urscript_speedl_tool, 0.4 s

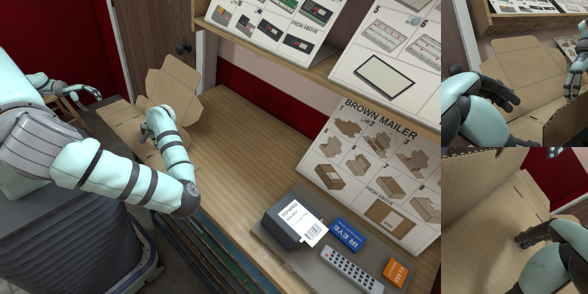R -220 673 663, 3 100 6, -66 -3 75, 81, tips 13 -10 103, 18 89 104, 4 90 105. L -465 614 784, 67 65 -37, -74 52 -43, 50, tips 12 -8 104, 18 -70 106, 3 -71 106. Base. Camera 1536, 5 72 69, 100 -7 0

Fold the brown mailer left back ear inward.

speedl(in_tool([-0.002, 0.001, 0.001, 0.00, 0.00, 0.00]), a=5) # right
rq_move(29) # right
set_thumb([0.000, 0.000, -0.002]) # right
set_index([0.000, 0.000, 0.000]) # right
set_middle([0.000, 0.000, 0.000]) # right
speedl(in_tool([-0.155, -0.170, 0.032, -0.39, 0.46, -0.81]), a=5) # left
rq_move(97) # left
set_thumb([0.000, 0.000, 0.000]) # left
set_index([0.000, 0.000, 0.000]) # left
set_middle([0.000, 0.000, 0.000]) # left
set_base([0.000, 0.000, 0.000])
